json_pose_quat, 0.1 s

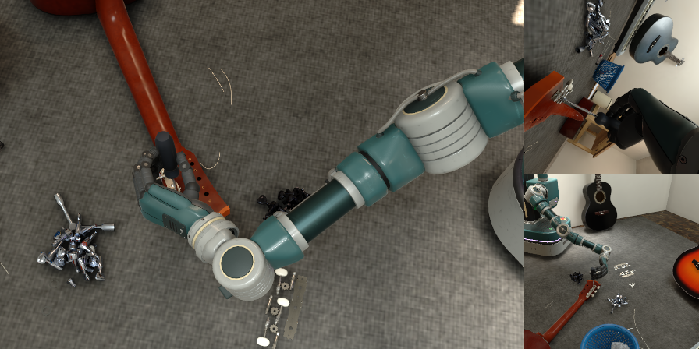R 607 -494 156, -55 -82 -18, 83 -55 -4, 18, tips 3 29 123, 21 61 125, 4 63 126, -13 64 123, -27 63 109. Camera 823 -86 1004, -34 -33 -88, -80 60 8
{"arm": {"position": [0.607, -0.494, 0.156], "rotation": [0.289, 0.671, 0.376, -0.571], "gripper": 0.018, "thumb": [0.003, 0.029, 0.123], "index": [0.021, 0.061, 0.125], "middle": [0.004, 0.063, 0.126], "ring": [-0.013, 0.064, 0.123], "little": [-0.027, 0.063, 0.109]}}

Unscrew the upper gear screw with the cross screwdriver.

{"arm": {"position": [0.606, -0.494, 0.152], "rotation": [0.306, 0.662, 0.396, -0.558], "gripper": 0.004, "thumb": [0.008, 0.051, 0.117], "index": [0.021, 0.051, 0.121], "middle": [0.004, 0.057, 0.124], "ring": [-0.012, 0.060, 0.122]}}
